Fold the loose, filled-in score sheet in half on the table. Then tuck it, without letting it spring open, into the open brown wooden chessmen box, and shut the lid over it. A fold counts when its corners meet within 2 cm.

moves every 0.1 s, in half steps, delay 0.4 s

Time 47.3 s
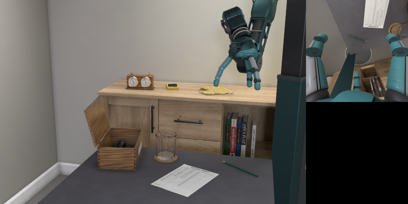C514 R574573576495599485457511590148t500416653i573542653m427542653e596563640

hold
R494506499t500506500i495497500m505497500
R481514498503500499500t500512500i490494500m510494500
R462528496506502496500t500511500i490494500m510494500
R443540495509502495500t500509500i491495500m509495500
R431550493511502494500t500506500i497498500m503498500
R427554492511504494500t500505500i497498500m503498500
R425556491513504495500t500497500i497498500m503498500
R425556491513502495500t500504502i485491501m515491501
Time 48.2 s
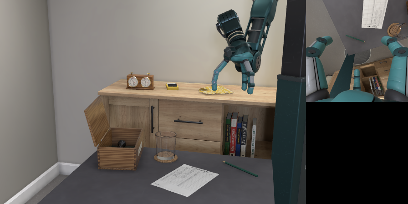C514 R568577576496599489458509590127t500428653i562536653m438536653e594563640

R427552492511502496500t500501500i499499500m501499500
R431550493511504496500t500506500i494497500m506497500
R445542495508502497500t500500499i506503499m494503499
R461530498505502498500t500499499
R478516499
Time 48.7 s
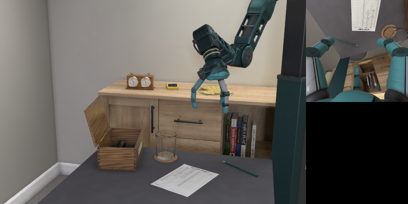C514 R547593574503600502460500592106t500434654i551530654m449530654e582554635

hold
R500500500
hold
hold
R500504500
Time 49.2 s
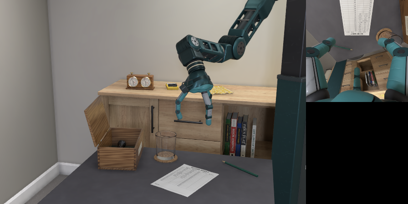C514 R537600573505600506462496592114t500434653i556533653m444533653e575547632

R500514500e500512500
R502526501e500526500
R502536501e500536500
R500544500e500538500
R500550500e498540499
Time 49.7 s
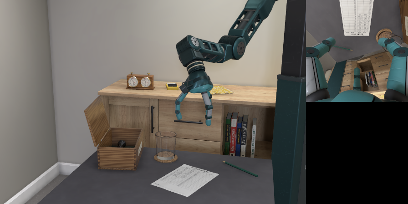C514 R537601573505600506462496592115t500434653i557533653m443533653e575548632

R500544500e498540499
R500540500e500540500
R500536500500500500500e498538499
R500538500e498540499
R500540500e500542500
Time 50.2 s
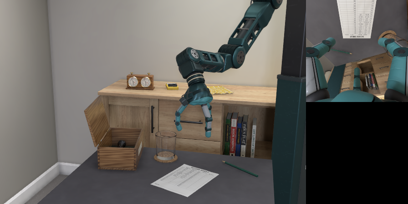C514 R538613573505600506462496592115t500434653i557533653m443533653e575558632

R500542500e500542500
R500538500e500542500
R500542500e500542500
R500542500e500542500
R500542500e500542500
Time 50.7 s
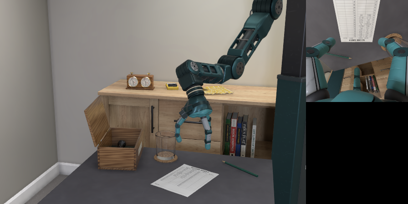C514 R538624573505600506462496592115t500434653i557533653m443533653e575569632

R500540500e500542500
R502540501e500542500
R502538501e500540500
R500532500e500538500
R500522500e498534499
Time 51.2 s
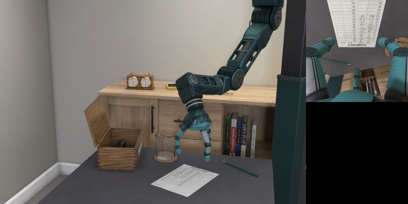C514 R538635573505600506462496592115t500434653i557533653m443533653e575580632

hold
hold
hold
hold
hold
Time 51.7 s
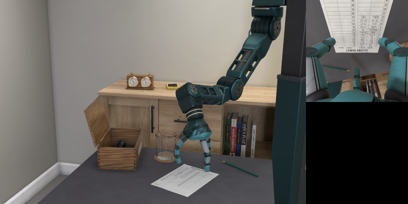C514 R538642573505600506462496592115t500434653i557533653m443533653e575589632

R499514502
R501524503
R501530503
R501526503
R501516503
hold
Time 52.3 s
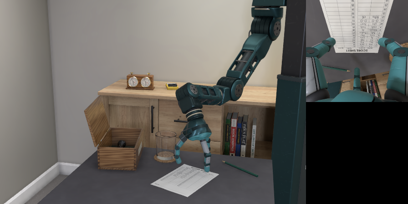C514 R538643573505600506462496592115t500434653i557533653m443533653e575589632

R500502500
hold
hold
R500502500
R500504500
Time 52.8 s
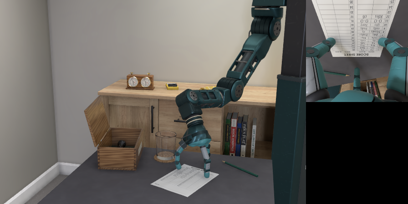C514 R538648574505600506462496592115t500434653i557533653m443533653e576590632

R500504500
R500504500
hold
R501506503
hold
